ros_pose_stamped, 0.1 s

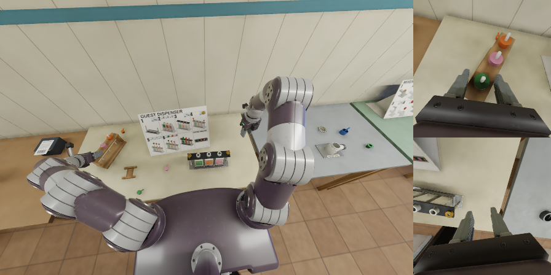R 451 -300 1068, 0 0 -100, 33 -95 0, 38. L 498 612 959, 71 -1 -71, -1 -100 0, 56. Base. Camera 14 -8 1709, 56 -8 -82, -14 -99 0
right_pose: {position: {x: 0.4505, y: -0.2997, z: 1.0679}, orientation: {x: 0.986, y: 0.166, z: -0.001, w: 0.000}}
right_gripper: {position: 0.0383}
left_pose: {position: {x: 0.4981, y: 0.6123, z: 0.9592}, orientation: {x: 0.923, y: -0.004, z: 0.384, w: 0.003}}
left_gripper: {position: 0.0561}
base: {forward: 0.0000, left: 0.0000, turn_left: 0.000}

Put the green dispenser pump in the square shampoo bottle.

right_pose: {position: {x: 0.4506, y: -0.2996, z: 1.0679}, orientation: {x: 0.986, y: 0.166, z: -0.001, w: 0.000}}
left_pose: {position: {x: 0.4979, y: 0.6124, z: 0.9590}, orientation: {x: 0.923, y: -0.004, z: 0.384, w: 0.003}}
left_gripper: {position: 0.0161}
base: {forward: 0.0000, left: 0.0001, turn_left: 0.000}
